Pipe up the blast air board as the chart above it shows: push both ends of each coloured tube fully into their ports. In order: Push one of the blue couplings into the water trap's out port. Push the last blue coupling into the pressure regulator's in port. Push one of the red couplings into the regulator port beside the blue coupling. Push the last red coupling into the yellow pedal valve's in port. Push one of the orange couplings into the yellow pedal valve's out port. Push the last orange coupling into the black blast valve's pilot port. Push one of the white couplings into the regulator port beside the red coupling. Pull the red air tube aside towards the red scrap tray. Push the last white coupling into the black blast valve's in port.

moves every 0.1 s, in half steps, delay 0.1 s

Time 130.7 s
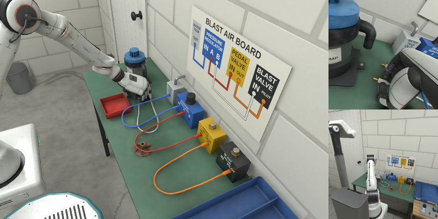C542 R469698492499598519600500506000t525550653i526580655m509562603r486557592l470556583e400560415

R499476497i500498500m500500497r500501497l500501498
R499472497t500504499i500496499m500501496r500501497l500501497
R499470497m500500496r500501496l500501497
R499470497m500500496r500501496l500501497
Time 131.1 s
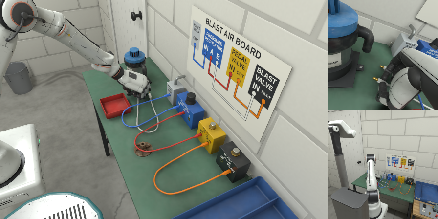C542 R469694492499598519600500506000t525552654i526579656m509562598r486558587l470557579e399558413

R499474497i501496498m500500496r499501496l500501497
R499482497m500501496r499501497l500501497
Rm500501497r499501497
hold
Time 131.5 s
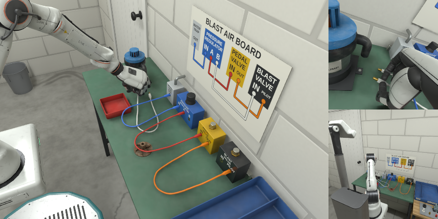C542 R469689492499598519600500506000t525552654i526579657m509563593r486559582l469558575e398555411

hold
R506468489t501505498i501495497r500501500
R512436479t501508497i501492496
R515410469t501511496i502490495
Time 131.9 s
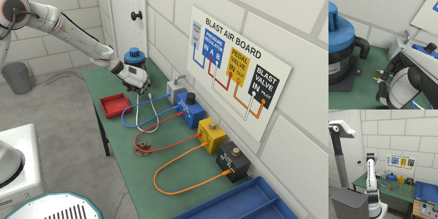C542 R470685491499598519600500506000t525552654i526579657m509563591r485560581l469559574e397554409

R517402466t501511495m500501499r500501499l501500499
R519396466t501511495i502489494
R519396465t501511494i502488493
R519396465t501512494m500499501l501500501
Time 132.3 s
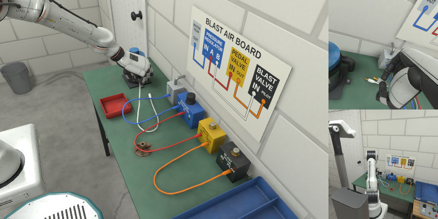C542 R474664485499598519600500506000t525553654i526579657m509564590r486561581l469559573e392545398

R520396463t501513494i502487493r500500501
R521396461t501513493i502487492m500499502r500499502
R521398461t502514493i503486492l500499501
R521398461500502500500
